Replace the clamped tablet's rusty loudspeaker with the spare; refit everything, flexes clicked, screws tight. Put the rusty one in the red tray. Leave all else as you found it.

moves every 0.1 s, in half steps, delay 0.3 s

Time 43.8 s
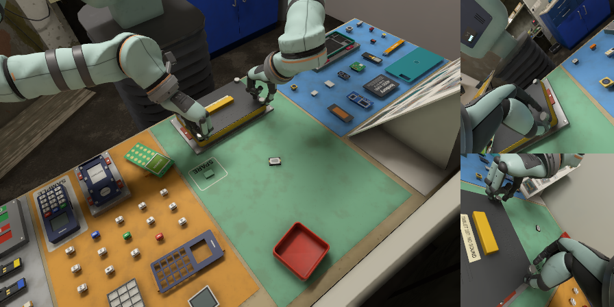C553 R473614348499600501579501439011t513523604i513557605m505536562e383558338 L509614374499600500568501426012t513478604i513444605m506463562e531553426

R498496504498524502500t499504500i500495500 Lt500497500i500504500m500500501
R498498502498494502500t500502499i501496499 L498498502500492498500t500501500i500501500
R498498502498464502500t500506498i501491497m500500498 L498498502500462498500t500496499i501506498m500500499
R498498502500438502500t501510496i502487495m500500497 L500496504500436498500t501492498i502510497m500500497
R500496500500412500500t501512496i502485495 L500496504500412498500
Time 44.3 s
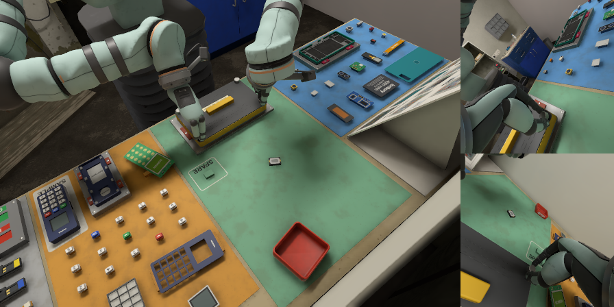C553 R473614348500600500539500408004t513528605i513552606m505537563e394566342 L509614374499600500523500403005t513473604i513449606m505463562e523552419

R500494502502396500500m500500497 L500498504500398500500t501490497i501510496m500500497e550504546
R498494502502390500500m500500497 L500496504498392500500t502489496i501510496m500500497
R500496502500392500500 L500496504498392500500t502487496i501511496
R500494504500398500500m500500497 L500496504500398502500i502510496m500500497
R500494502502402500500 L500496504500402502500
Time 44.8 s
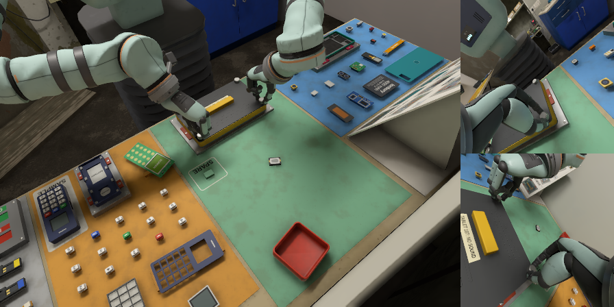C553 R473614348499600500594501467002t513529604i513551606m505537559e380557338 L509614373501600500587499451004t512473604i513451605m505463558e535553429

R500496500502400500500 L498494502498396500500
R500496502500394498500m500500498 L498494502498392500500t504488496m500500498e539480571
R498496506502392498500 L500494502498392500500
R498496504502392500500 L500494502498394500500
R498498504500398500500t502512496m500501498 L496494504498400500500m500499498e513476526
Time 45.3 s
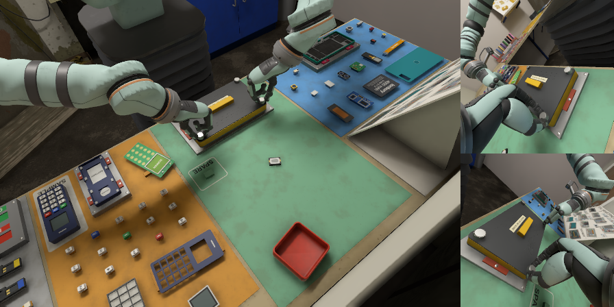C553 R473614348499600499587502550002t513529604i513550606m506537556e383550336 L509614373501600501593499536003t511473604i514451605m505463556e546554446

R498498504500404500500 L494496504498408502500e501530526
R496498504500402502500 L494498504498406502500e491568520
R496498502498396502500 L496498504498396500500
R496498502496392502500 L496498502498392498500
R496496502496388502500 L496496502498390498500
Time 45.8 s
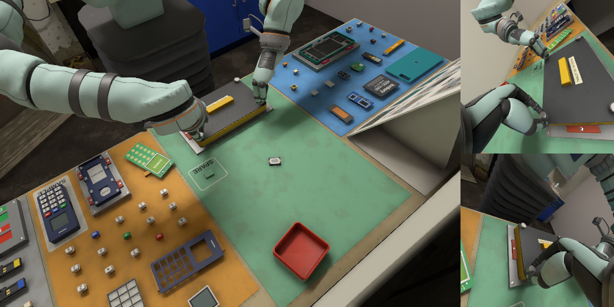C553 R473614348501600500508499600003t513528604i513550605m506538553e403554340 L510614373500600502525498597003t512472604i514450605m505462553e551549457

R496496502498400502500 L494496502498400498500
R498498500498420500500 L494498502500420496500
R498498502498446500500 L494498500500448496500
R496496502496474502500 L494496500500478498500
hold
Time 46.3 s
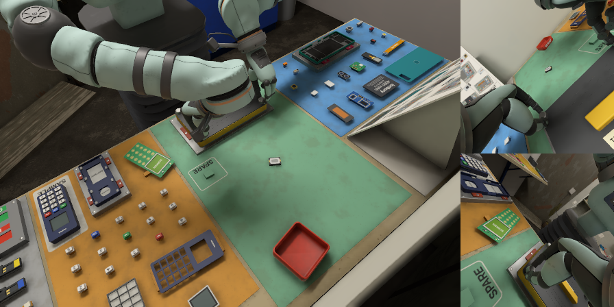C553 R473614348500600501423500564003t513528604i513549605m506538553e424552348 L510614374499600500435500576003t512472604i514450605m505462553e544564451

hold
Lt504489497
R498494500 L496494500502500500500
hold
R496494502 L496494502
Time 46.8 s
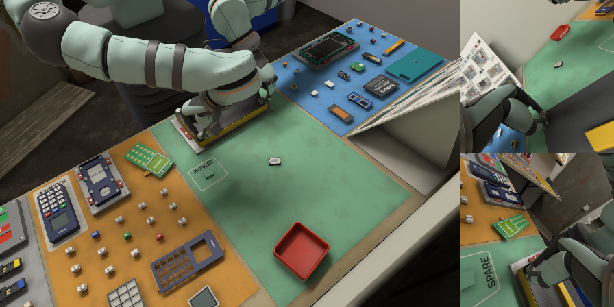C553 R473614348500600500413500550003t514528604i513549605m506538553e426552350 L510614374500600499423500564003t512472604i514450605m505462553e540567446

L496494502
hold
Lt502493498i501508498
Lt501497499i500504499
Lm500501501
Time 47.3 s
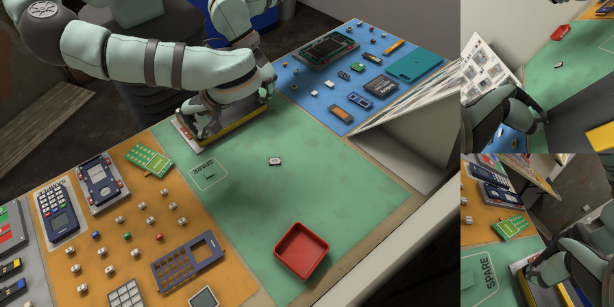C553 R473614348500600499413500550003t513528604i513549605m506538553e426552350 L509613374500600500423500564003t514472604i514450605m505462553e540567446

R498498500 L496500500i500505498
R498500500t500510497i502491497 Lt500497499i500504499m500500501
Rt500503499i501497499 L498500502t500499500i500501500m500499500
R496498502t500499500i500501500 Lt500501500i500499500m500499499
Rt500498500i499501500 Lt500502500
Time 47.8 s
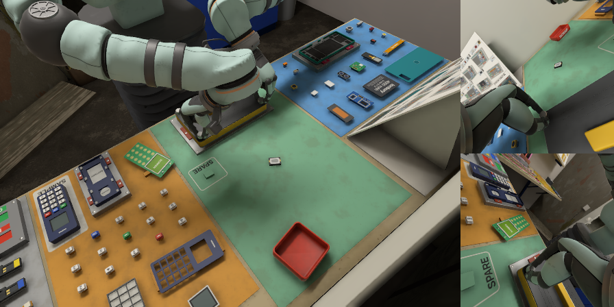C553 R473614348500600499413500550003t513528604i513549605m506538553e426552350 L509614374500600500423500564004t515472604i513449605m505463553e540567446

Rt500498500i499501500 Lt500502500i500499500
Rt500498500i499502500 Lt500503500i500498500
Rt501495500i500506500m500500501 Lt500505500i500495500m500500501
Rt500495500i500506500m500501503 Lt499504500m500501504
Rt500497500m500499506 Lt499503500m500502506
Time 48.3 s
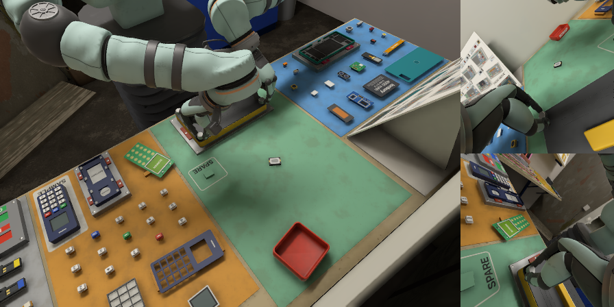C553 R473614348500600499413500550007t513525604i513552606m506538553e426552350 L509614374500600500423500564007t514474604i513447605m505462553e540567446

Rm500497505 Lm500500505
R498494502500502500500t500501500m500499505 L498494502t499500500i500501500m500499503
R496484504500506500500m500500504 L496482504500506498500i500501500m500499503
R494472506500516498500i500499500 L494472506500518500500m500500502
R490478510500546498500 L490478510500546500500
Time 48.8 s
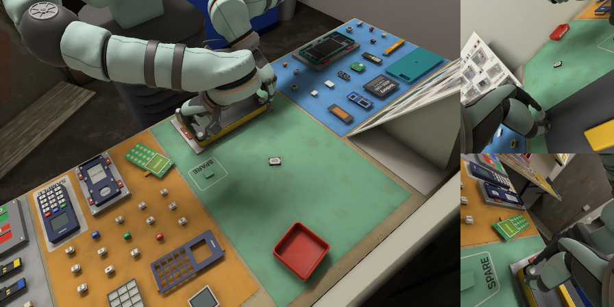C553 R473614348500600499414500550013t513521604i513558606m506536559e426552350 L509614374500600500423500564014t514479604i513442605m505463559e540567446

R489488514502578500500 L489488514500576500500m500500501
R487494519502592500500e441504468 L487494517500592500500m500500501
R485496519500596500500e425506465 L485496519500596500500
R483498519500598498500e413512467 L485496519500598502500m500500501
R483498519502598498500 L485496519500598502500
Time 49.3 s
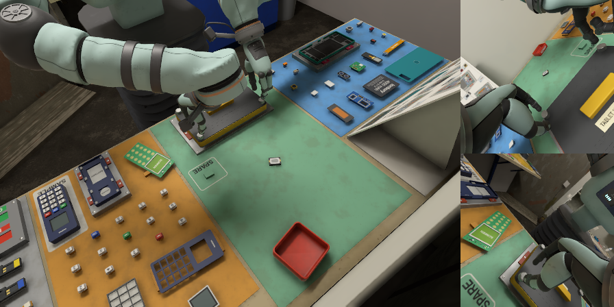C553 R471610351500600499450501586013t513522604i513557606m506537562e416550343 L507610377501600500465500594013t513478604i513443605m505463561e547561456

R483498519502598498500 L487496519500598502500
R485500519502598498500 L487496519500598502500m500501501
R485498519502596498500 L487496519500596502500
R485498519500596498500 L487496519500596502500
R485498519500598500500 L485498519500596502500
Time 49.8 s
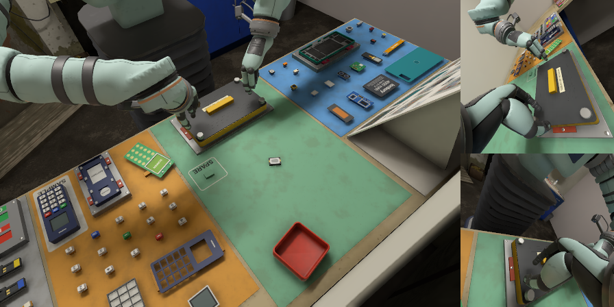C553 R467610356499600499539501592012t513522604i513557606m506537562e390552337 L504610382501600501554499584013t513478604i513443605m505463562e552549462

R485498521500596498500 L485498519500598502500
R485498523502594498500 L485496519502598502500
R485498525502596498500 L483496521502598500500
R487496521500598498500 L483496521502598500500
R489494516498598498500 L485498519502598500500
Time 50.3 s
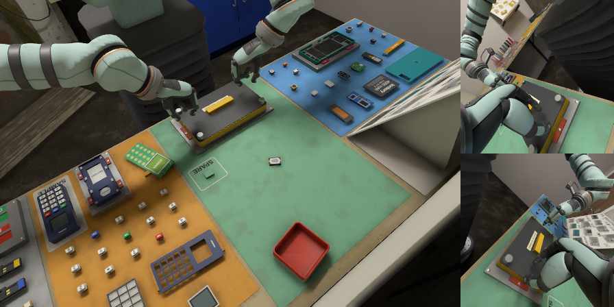C553 R464610361499600499594502534012t513522604i513557606m506537562e375548336 L501610386500600499599500517012t513478604i513443605m505464562e550551456

R489496516498598498500 L485498519502596500500
R489498518498598498500 L487498521500596498500
R489498518498596500500 L487496521500594498500
R489498518498588502500e577552525 L487496519502588498500
R493496514498566502500 L491498514502568498500
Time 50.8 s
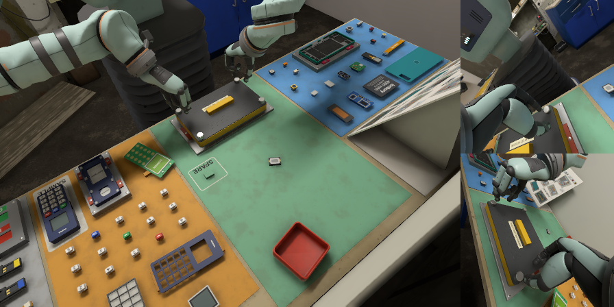C553 R460610366500600501578500438012t513522604i513557606m506537562e378564341 L496610392500600499567500426012t513478604i513443605m505464562e540551436

R494496508496544502500 L492498510500544500500
R498496506498524500500 L496498506500522500500
hold
R498498502
hold
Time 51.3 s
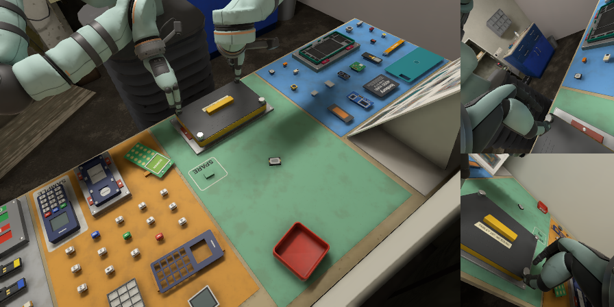C553 R458610369500600500536500407012t513522604i513557606m506537562e391572345 L494610395499600500519500402012t513478604i513443605m505464562e535549429

L498496502
hold
R500502502 L500504502
R500514502500500502500 L500514502
R498518502 L500518502500502500500
R498516502 L498516502
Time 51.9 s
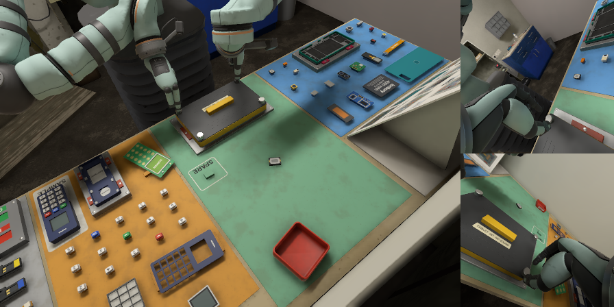C553 R458610369501600500534500406012t513522604i513557606m506537562e392572345 L494610395500600500518500402012t513478604i513443605m505464562e535549429

R500510502t500504500i500494500 L498510502t500496500i500505500
hold
Rt499504500i500493500 L500498502i500506500
Rt500504500i501494499 Lt499497501i500506500
Rt500504500i501497499 Lt499497501
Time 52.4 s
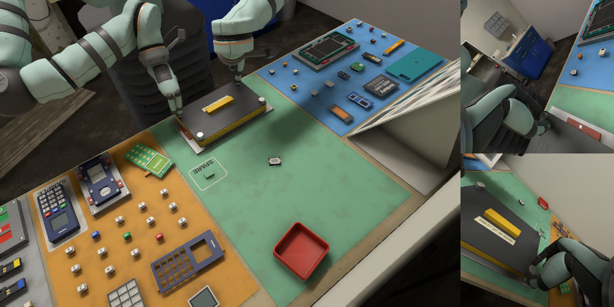C553 R458615369500600500534500406010t513523604i513555606m506537562e391574346 L494614395500600500517500402010t513477604i513445606m505464562e534552429

Rt500504500i500498499 Lt500496500i500501500
Rt500503499i501493498 Lt501496498i501506498
Rt501510496i502485495m500500498 Lt501489496i502514495m500500498
R498498502t502517493i504478491m500500497 Lt501484494i503518493m500500497
Rt502518493i504478491 Lt502482493i504520491
R498498504500492500500m500500497 L500498502500492500500t502482493i504520491m500500497
R498498504500478500500 L500498502500476500500t502481493i504521491m500500497
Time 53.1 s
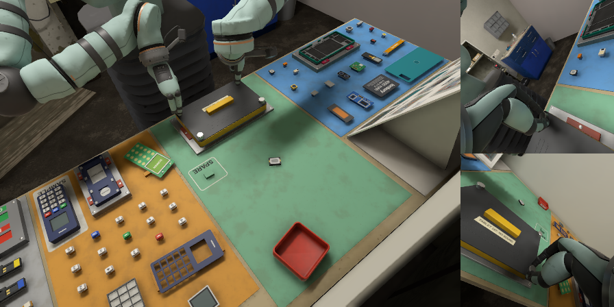C553 R458615369500600500534500406003t513528604i513550605m506537561e391574346 L494615395500600500517500402003t513473604i513450606m505464562e534552429

R498498504500452500500m500500497 L500496502500450498500
R498496502500420500500 L498496502498422498500m500500497
R500496502502400500500 L498498502498404500500
R500496504500394500500t501517493m500500498 L500498502500396502500
R500496504500394500500 L500496502500396500500t504481493i503519492m500500498
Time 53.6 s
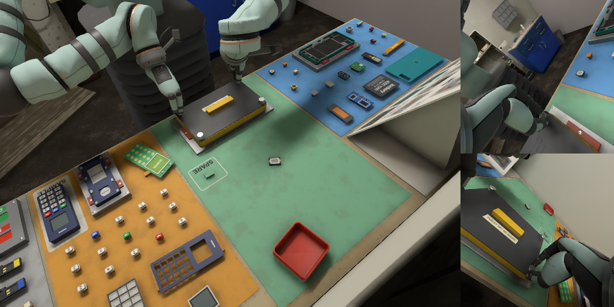C553 R458615369500600500551500414002t514529604i513550606m506537557e386572344 L494615395500600501537500407002t512472604i513451605m505463558e536553431

R498496504502394502500e475414477 L500496502498396500500
R498496504502400500500m500501498 L500496502498400500500t505482493i503518492m500500498
R498496504502408500500e527412483 L500496502498410500500t505483494i500517492m500499498
R498496502502414500500 L500496502498416500500t506484495i502516493
R500496500502420500500 L500496502498418502500
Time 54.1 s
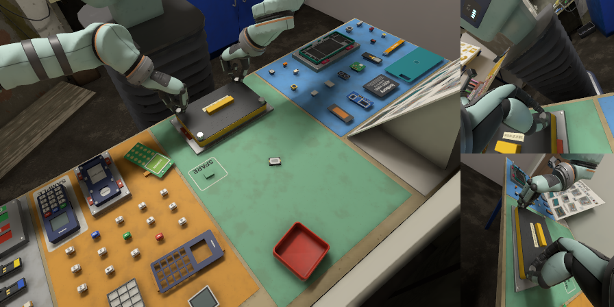C553 R458615369498600499600502503002t512529604i513550606m506537555e372548336 L494615395501600500599499486002t510472604i516452606m506463554e548557454

R500496500500422500500e534504499 L498494504498420502500t507484494i496517492
R498496502500414500500 L498494504500416500500t509485495
R498498502502404500500 L496496504500408498500
R498498502502398500500 L498498502500400498500t508485495i502516494
R498498502500396500500t504518493i503480491 L498496504498396500500t505485495i503515494
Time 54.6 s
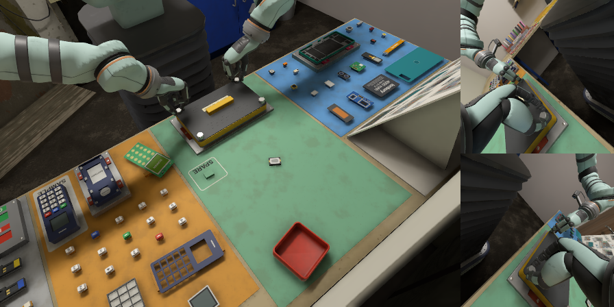C553 R458615369499600499573501568003t513528604i514549605m506538553e380538335 L495614394500600500583500555001t509471604i519452606m506462553e552555466

R498498502500396500500e587506515 L498496504498394500500t504486495
R498498502500396500500 L496498504498394500500t503487495
R496498502498396500500 L494498502498394498500t503487495i502517493
R496498502498396500500 L494498502500396498500t503485494i502519492
R498498502498410500500 L494498502500410496500t503482493i502521491
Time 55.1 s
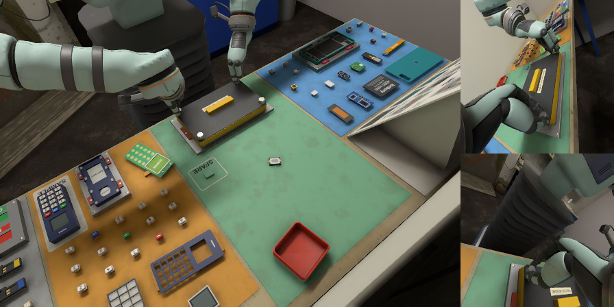C553 R458615369500600501477499597003t513528604i516549606m506538553e402545337 L495614395499600501495499600003t515472604i514450606m506462553e546571469

R498498500498436500500 L494498500500436496500
R498498500498464500500 L494496500500464498500i501522490
R498498500498484500500 L494496500500486498500i502521491
R498498500498496500500
Rt504519493 L496498500500500498500
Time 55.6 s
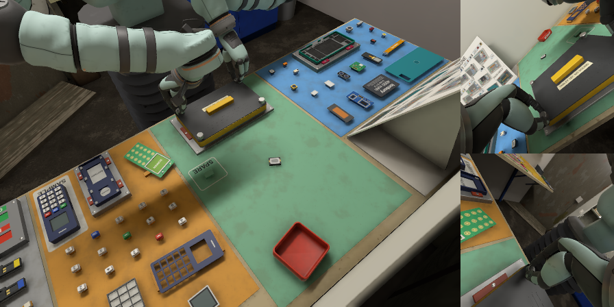C553 R458615369500600501415500553003t513528604i516549605m506538553e416544342 L495614395499600500426499567003t514472604i515451606m506462553e528591461

hold
Li504519491
hold
Lt502483494i503519492
Lt503482493i504520492
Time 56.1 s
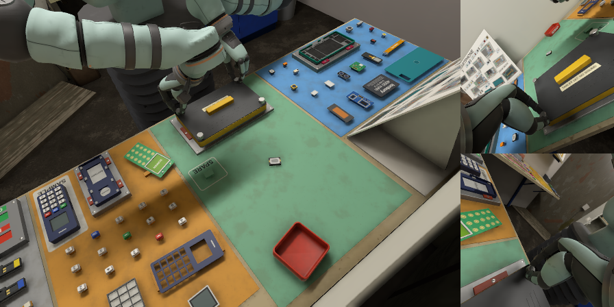C553 R458615369500600500413500550003t513528604i516549605m506538553e416544342 L495614395500600500423500564003t515472604i513451606m506462553e527592461

hold
Li499522490
Li503520491
Rt505519492 Lt503483494i504519492
Rt504516494i500484493 Lt502486495i503515494
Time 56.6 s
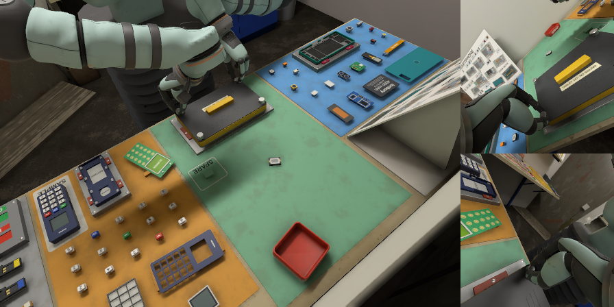C553 R458615369500600500413500550003t513528604i516549605m506538553e416544342 L495615395500600500423500564003t515472604i513451606m506462553e527592461

R498498498500504500500t502506498i500494498 L496496500500502500500t500495498i501506498
R498498500500508500500t499500500i501500500 L496496502500508500500t499500500i500499500
R498498500500528500500t499499500i502501500 L496496500500528500500t500501500i499499500
R498498500500552500500t499498500i501501500e473498487 L496496500500552500500t500502500i500499500
R498498500498578500500t500498500i501502500 L498496500502578500500t500503500i500499500
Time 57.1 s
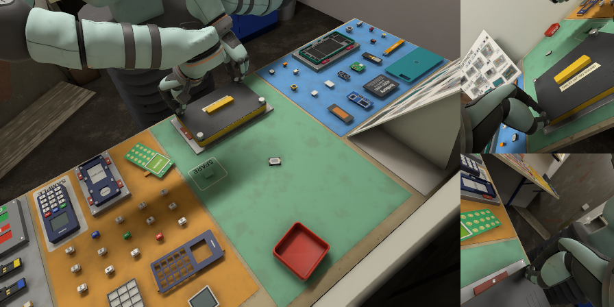C553 R458615369500600500414500551003t515528604i513549605m506538553e416544342 L495614395500600500424500565003t515472604i514450606m506462553e527592461

R498498502498598498500t500495500i501506500m500500501 L500496500502600500500t500505500i500495499m500500501
R496498502500608498500i499507499m500499504 L498496500500610502500t499505500i500494499m500501504
R496496500502608498500t499497500i497505499m500500505e413500479 L498496502500610502500t499503500
R498496500500608498500i497502500m500500505 L498494502500610502500t499501500i500498500m500501506
R498496502500610498500m499500505 L498494500500610502500t499500500m500500505
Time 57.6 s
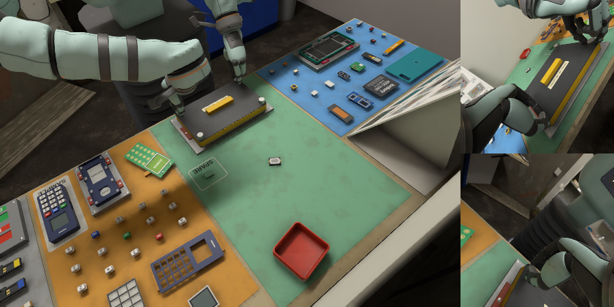C553 R458615369499600499465501594010t513523604i516554606m506538553e401545337 L494615395501600501482499598010t515476604i513446606m506462553e546570469

R498498502500610498500 L500496500500608502500m500500505
R500498498500608498500m500499503 L502496498500606502500t499500500m500500502
R500496500500598498500 L500496498500596504500m500500502
R498496506502584498500e472494501 L498496500502586504500
R498498508502580498500e454556508 L498498502502584502500
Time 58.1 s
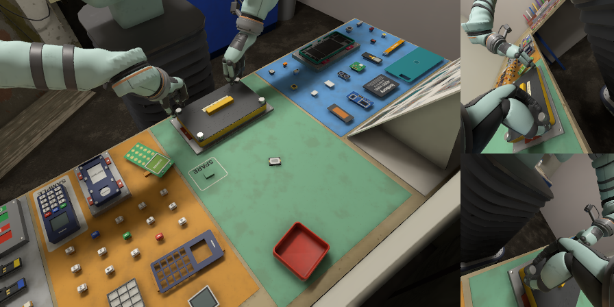C553 R458615369499600498563502577013t513521604i513558605m505537561e381539335 L494614395502600500575498566013t513478604i513442605m506464561e553551465

R498498502500592500500e453596516 L498498502500594500500
R498498496498606500500 L496498502500604500500
R498498498496612498500 L496498502500608500500
R500498500496612496500t500502501i500498500 L500498502500610498500t500501500
R500498500496610498500t500503500i500495499 L502498502500610498500t500496499i500505499
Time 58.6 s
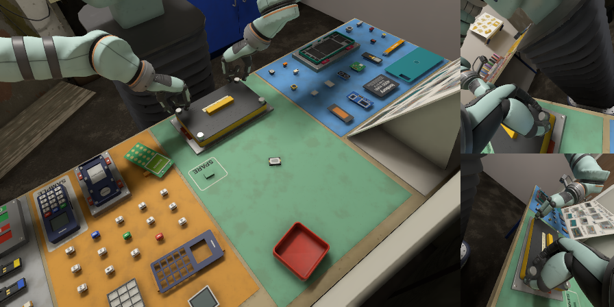C553 R458615369498600501600502502013t513521604i513558605m506536562e372552337 L494614395500600500599500484013t513478604i513442605m506464562e547553449

R500500502498606500500t501508499i501491498m500500498e575578533 L500498502500606498500t500498500i500503500
R500498504498588500500t501513496i501487496m500500497 L498498502500588498500t500493500i500504500
R500498506496562502500t501512496i501489496 L500498502500564498500t500498501i500503501
R500498504496530502500t501510497i501490497m500500497 Lt500497500i500504500
R500496504498498502500m500500497 L498496504500498498500t499497500i500505500
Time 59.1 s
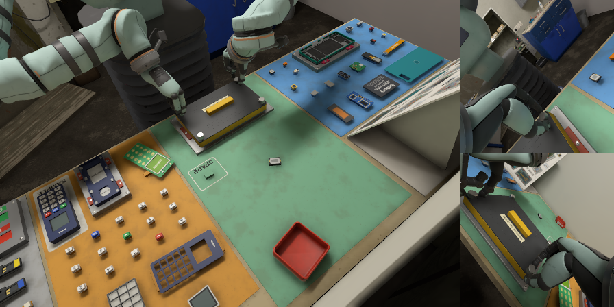C553 R458615369500600501560501420008t513524604i513553605m506536562e383570343 L494614395499600500546500411010t513477604i513445605m506464562e538551433

R498496502498468502500 L498496502500468498500t499496500
R498496502500444500500i502489496m500500497 L498498502500442498500t500497499i500504499
R500496502500418500500t501510497e439436466 L500498502500418500500t501493498i501508497m500500498
R500496502500396502500 L500498502500400500500t502488496i502513495m500500497
R500496502500388502500i502489497m500500498 L500498504500392500500t502487496
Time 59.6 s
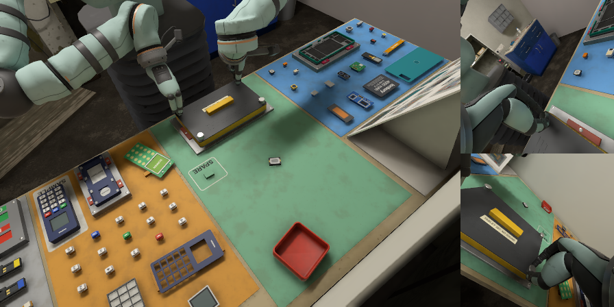C553 R458615369500600500546500411003t513528603i513550604m506537557e387575346 L494614395500600500530500404005t512474605i513449606m506464562e536551429

R500496504502388500500 L500496504498390500500t502486495i502513495m500500497
R498496504502392500500 L500496502498392500500m500500497
R498496504502396500500m500501499e517406479 L500496502498396502500
R498496504504404500500 L498494502498404502500t503487496m500500497
R500496500502414500500 L498494502498412500500e518482551
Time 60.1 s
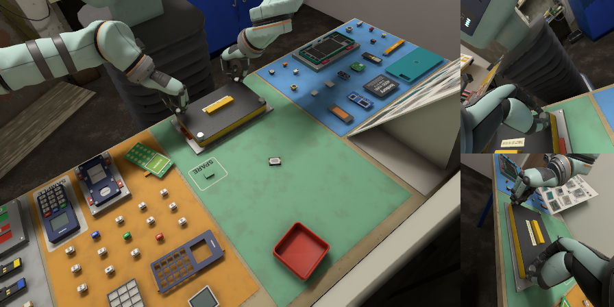C553 R458615369499600499600501493003t512528603i514550605m506537554e371551337 L494614395501600500597499476003t512472604i513451605m506463559e548554451

R500496500500414500500e540492496 L500496502500412498500
R498496502500404500500 L500496502500404500500m500500498
R496498504502394500500 L498496502498398500500
R496498504502390500500 L496496504498394500500
R498498504502390500500 L498496504498390500500m500499499
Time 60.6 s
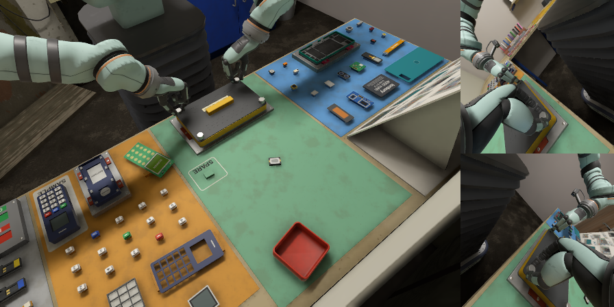C553 R458615369499600499575502566003t513528604i514550605m506538553e380538335 L495614395501600501585498553003t512472604i513450605m506463555e552550464

R498498502500392502500 L498496502498390498500
R496498502498390502500e595496520 L498496502498388498500
R496498502498390500500 L498496502498388498500
R498498500500398500500 L496498502498396498500e430594449
R498498500498418502500 L496496502498416496500
